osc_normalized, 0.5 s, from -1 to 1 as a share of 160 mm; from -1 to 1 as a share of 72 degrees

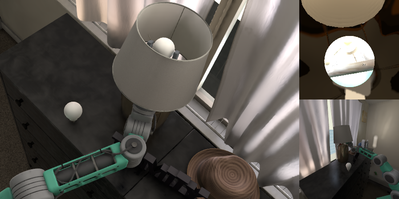R 473 -532 403, 52 -15 84, 45 88 -12, 66. Camera -161 -346 1271, 48 -15 -87, -2 -99 16

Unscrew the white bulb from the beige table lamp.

[0.011, 0.005, 0.003, 0.000, -0.001, -0.394, -0.20]
